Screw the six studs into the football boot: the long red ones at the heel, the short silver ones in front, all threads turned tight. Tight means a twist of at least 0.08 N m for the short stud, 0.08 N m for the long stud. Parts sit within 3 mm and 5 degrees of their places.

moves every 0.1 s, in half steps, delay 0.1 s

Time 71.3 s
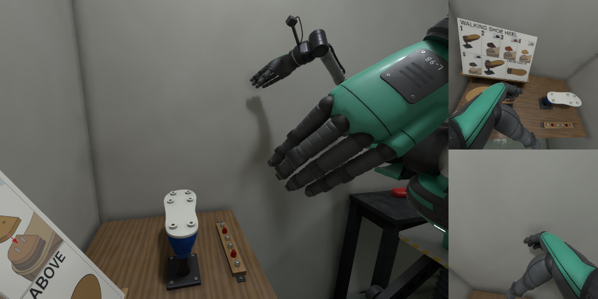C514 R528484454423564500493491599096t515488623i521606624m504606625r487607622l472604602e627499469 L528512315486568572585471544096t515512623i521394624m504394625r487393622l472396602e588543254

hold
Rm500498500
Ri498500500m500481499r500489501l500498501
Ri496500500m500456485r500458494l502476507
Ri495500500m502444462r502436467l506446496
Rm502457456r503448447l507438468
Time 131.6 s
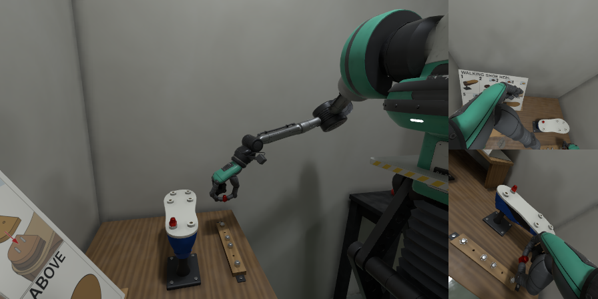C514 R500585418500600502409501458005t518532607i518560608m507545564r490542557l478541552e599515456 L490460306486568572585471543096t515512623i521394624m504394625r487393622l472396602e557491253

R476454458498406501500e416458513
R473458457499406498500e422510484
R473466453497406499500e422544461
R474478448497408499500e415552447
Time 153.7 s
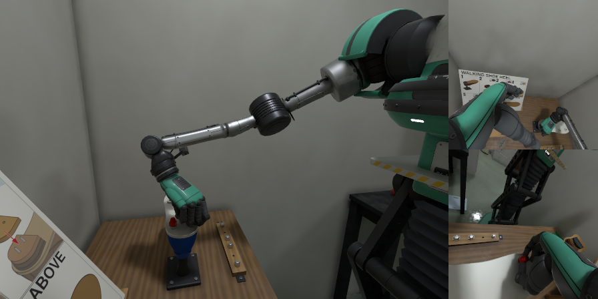C514 R478581375499600502583502445005t518532605i518561607m506543571r490540563l479539556e532512406 L490460305486568572585471543096t515512623i521394624m504394625r487393622l472396602e557491253

R498500505500616500500m500500497r500500497l500500498
R500502504500616500500t500506497m500500497l500500498e584538591
R500502504501616502500
R502502504499616503500i502492496m501500497r500501498l500501498
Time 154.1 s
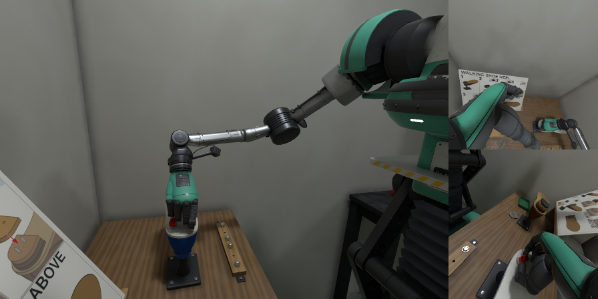C514 R478580375500600503515503401004t518533606i518561608m506544567r490540559l479540553e548522426 L490460306486568572585471543096t515512623i521394624m504394625r487393622l472396602e557491253

R504502503498614501500e583528545
R504500503498604501500e575538514
R504500503499586503500m500501498r499501499l500501499
R503500501501560502500t500504499i500495498m500501499r500501499
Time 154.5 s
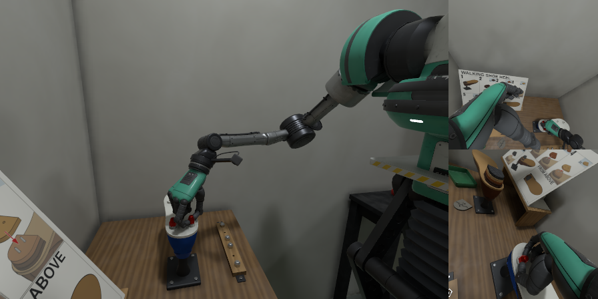C514 R478580376500600501437501422004t518533606i519561608m507544564r491541557l478541552e564528435 L490460306486568572585471543096t515512623i521394624m504394625r487393622l472396602e557491253

R502500499501530502500t500501500i500499500m500500501r500500501l500500501
R502500499502498499500t500499500i500501500r500499501l500499501
R500502500502466499500t500498500i500502500m500499501
R499502498500440500500t500497501i500502500
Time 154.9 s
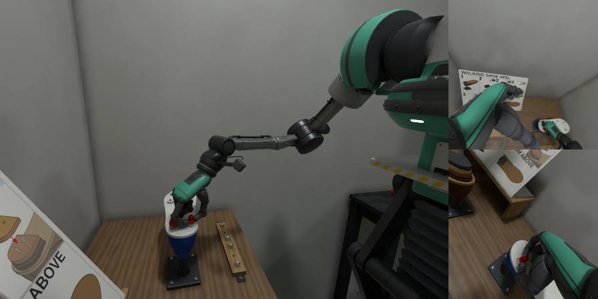C514 R478580376499600501420500440005t518532606i518562609m507544564r490541558l478541552e569531434 L490460306486568572585471543096t515512623i521394624m504394625r487393622l472396602e557491253

R499500498500416500500t500497500i500503500e452476496
R499500498500398500500t500497499i500504499
R498500496499388498500t500498499m500500502r500500501l501500501
R498498496499386498500m500500503r500500502
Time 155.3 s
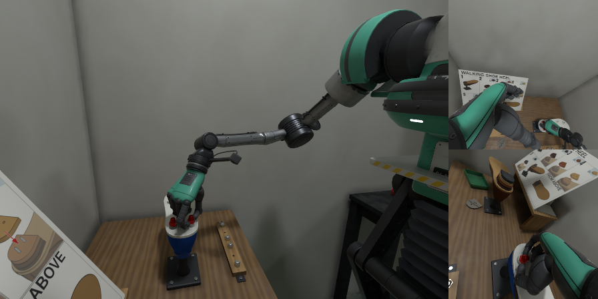C514 R478581376499600502466502406010t518529606i518565608m507543564r490541558l478541552e559526434 L490460306486568572585471543096t515512623i521394624m504394625r487393622l472396602e557491253

R500498496499386498500i499500500m500500506r500500504l500500502
R502498495499386498500i499500500m499500506r500500504l501498503
R502498495499384498500m499500506r500500504l501498503
R503496496499390498500m499500504r500500505l501499505
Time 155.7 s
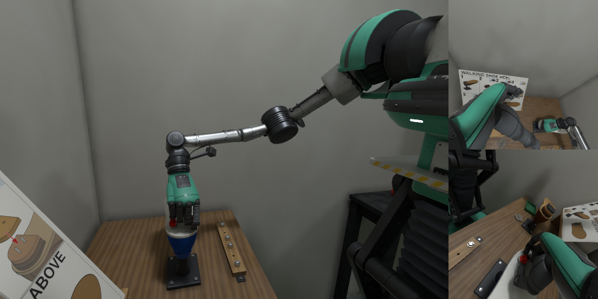C514 R478581375499600502547502412012t518528606i518567608m507543570r490540561l478540554e541519419 L490460306486568572585471544096t515512623i521394624m504394625r487393622l472396602e557491253

R502496499502410499500t500503500i500497499r500500503
R502496499502436499500i500497500r500500502
R502498499502468499500t500504500i501495500l500500501
hold
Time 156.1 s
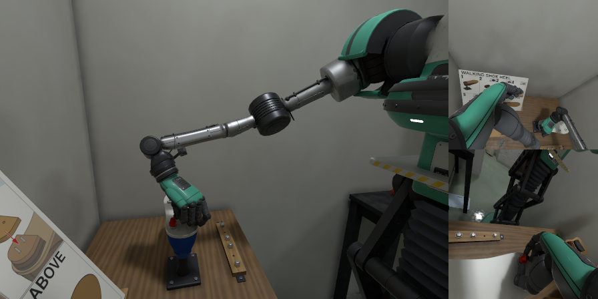C514 R478581375499600501591502460009t518530606i518565607m506543573r490540566l479539559e530510402 L490460305486568572585471543096t515512623i521394624m504394625r487393622l472396602e557491253

Rt500502500i501495500
R500500500500508500500i499500500
R500500500500530500500t500502500
R499500503500558500500t500499500i500498499
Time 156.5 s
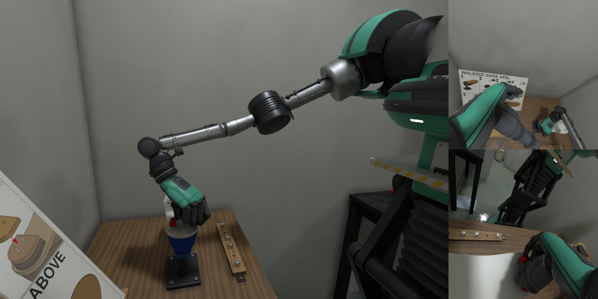C514 R478581375499600501592502461005t518532606i518562608m506543574r490540566l479539559e530510401 L490460306486568572585471543096t515512623i521394624m504394625r487393622l472396602e557491253

R499500503500586500500t500502499i501494498m500500498r500500498l500501498
R500500504500604500500t501505497i502491496m501500497r500500497l501500497
R500500504500612500500t501506497m501500497
R501500506499614503500t501507497i501492497m500500497r500500497l501500497e585540593
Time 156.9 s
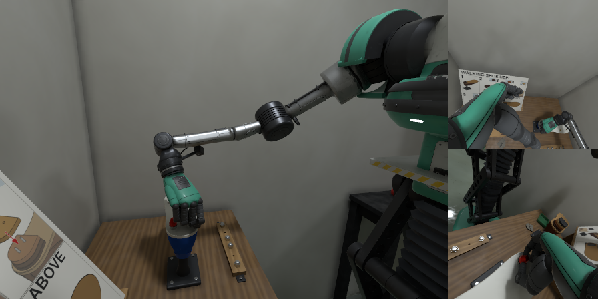C514 R478581375500600502556502417005t517532606i518561607m506543572r490540564l479539558e539518415 L490460306486568572585471543096t515512623i521394624m504394625r487393622l472396602e557491253

R503498505499614503500m500500497r500500497
R503498505498614501500m500500497l500500498
R502500504498612501500m500500497r500500497l500500498
R504500503499606503500m500500497l500500498
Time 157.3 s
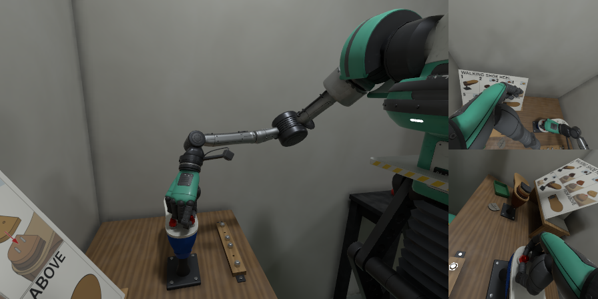C514 R478581375500600502475502403004t517533606i518560607m506543568r490540561l479539555e556525432 L490460306486568572585471543096t515512623i521394624m504394625r487393622l472396602e557491253

R503500501499588503500e553524510
R503498501499566503500t501505498i501495498r500500499
R503498501501536502500t500501499i500498499m500500501r500500501
R502500499501504502500t500499500i500501500l500500501
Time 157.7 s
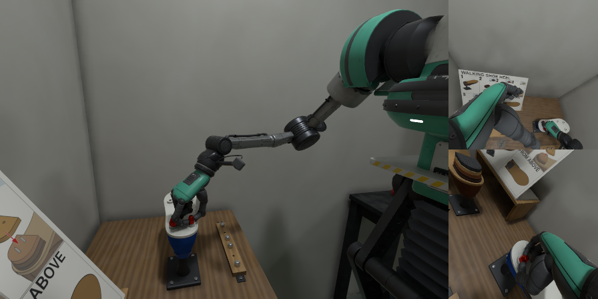C514 R478580376500600501421500438004t517533606i518561608m506543565r491540559l479539553e568529436 L490460306486568572585471543096t515512623i521394624m504394625r487393622l472396602e557491253

R502500499500472500500t500498500
R502500499500444500500t500497501i500502500
R500500500502420499500t500497501i500502500
R497500499502402499500t500497500i500503499e441480477
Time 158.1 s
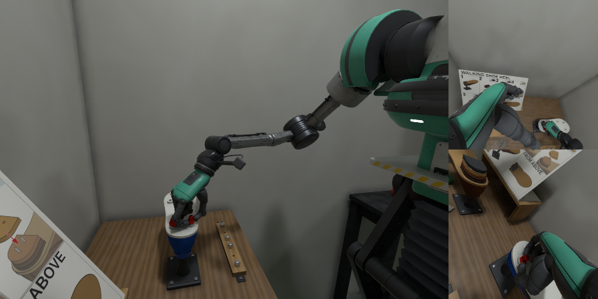C514 R479581375499600501432500426007t517531606i518563608m506543566r491540560l479539554e565527437 L490460306486568572585471543096t515512623i521394624m504394625r487393622l472396602e557491253

R496500497499390498500i500503499
R500500496497386499500
R500496496497384499500m500500502r500500501l500500501
R500496496499382498500t500499500m500500504r500500502l500500503
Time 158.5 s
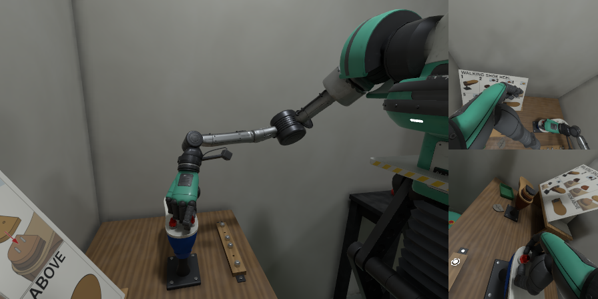C514 R478581376499600502503502400011t517528606i518566607m506543566r491540560l479539554e551523429 L490460306486568572585471543096t515512623i521394624m504394625r487393622l472396602e557491253

R500498496502382499500m500500506l500500503
R501498497502386499500t500502500i500498500m500501506r499500505l500500505
R501496497501404497500t500505500i500496500
R502496499502426499500
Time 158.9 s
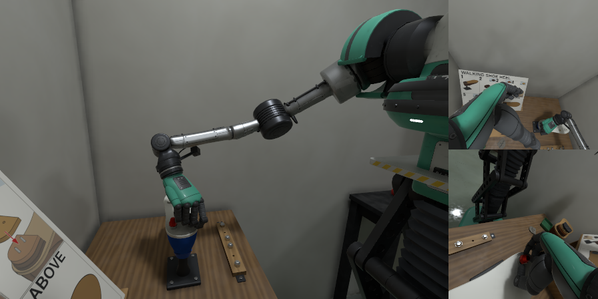C514 R478581375498600501578502438012t517528606i518567607m506543572r490540563l479539557e534513409 L490460306486568572585471544096t515512623i521394624m504394625r487393622l472396602e557491253

R503496501502456499500i500496500
Ri500496500
Ri500496500
Rt500498500i500499500
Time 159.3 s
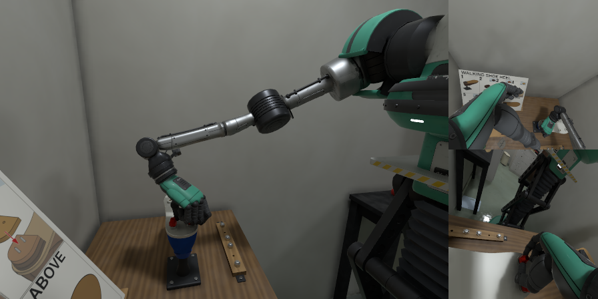C514 R478580375499600501595501469006t517532607i518562608m506544574r490540566l478539560e529508399 L490460306486568572585471543096t515512623i521394624m504394625r487393622l472396602e557491253

R500500500503504501500t501501498i501497498m500500499r500500499l501500499
R498500501503524501500t501505497i501495497m500500497r500500497l501500497
R498502501500550500500t501507497i501493497
R498502501500580500500t500505498i501493497m500500497r500500497
